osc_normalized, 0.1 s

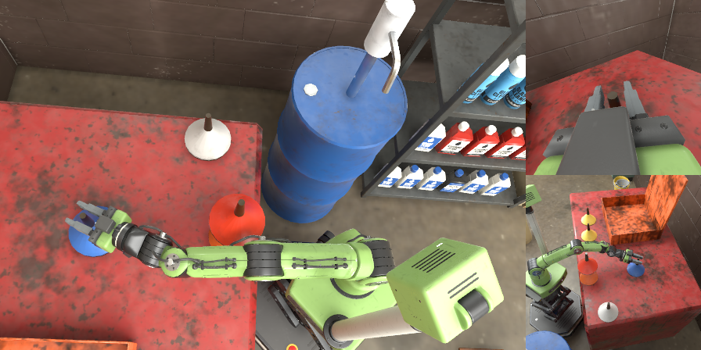R 601 478 134, 91 37 -17, 37 -93 0, 38. Camera 144 463 1227, 20 -34 -92, -68 -72 12

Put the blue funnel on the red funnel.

[-0.004, -0.007, 0.081, 0.000, 0.000, 0.007, 0.98]
